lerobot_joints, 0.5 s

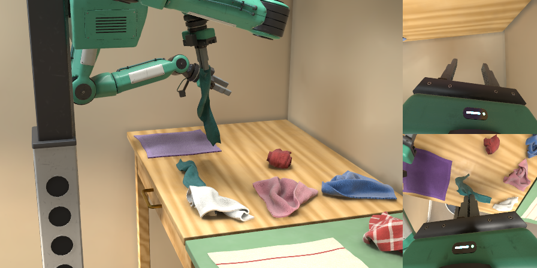R joints 73 2 -93 114 65 -100 82, 372 95 482, 17 -5 -98, 47 -87 13, 3. L joints -17 1 12 117 21 -40 146, 522 325 349, 89 -3 -46, 15 96 23, 60. Torso joints 885. Base. Camera -136 -1748 846, 25 92 -30, 97 -26 0
{"right_j1.pos": 73.4, "right_j2.pos": 2.2, "right_j3.pos": -92.9, "right_j4.pos": 114.3, "right_j5.pos": 65.0, "right_j6.pos": -100.0, "right_j7.pos": 82.1, "right_grip.pos": 2, "left_j1.pos": -16.7, "left_j2.pos": 0.8, "left_j3.pos": 12.2, "left_j4.pos": 116.9, "left_j5.pos": 21.4, "left_j6.pos": -40.0, "left_j7.pos": 146.2, "left_grip.pos": 55, "t1.pos": 885.1, "forward.pos": 0.0, "left.pos": 0.0, "turn_left.pos": 0.0}

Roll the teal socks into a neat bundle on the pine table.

{"right_j1.pos": 73.0, "right_j2.pos": -2.8, "right_j3.pos": -98.5, "right_j4.pos": 116.9, "right_j5.pos": 64.3, "right_j6.pos": -98.5, "right_j7.pos": 75.1, "right_grip.pos": 3, "left_j1.pos": -16.7, "left_j2.pos": 0.8, "left_j3.pos": 12.2, "left_j4.pos": 116.9, "left_j5.pos": 21.4, "left_j6.pos": -40.0, "left_j7.pos": 146.2, "left_grip.pos": 55, "t1.pos": 885.0, "forward.pos": 0.1, "left.pos": 0.0, "turn_left.pos": 0.0}
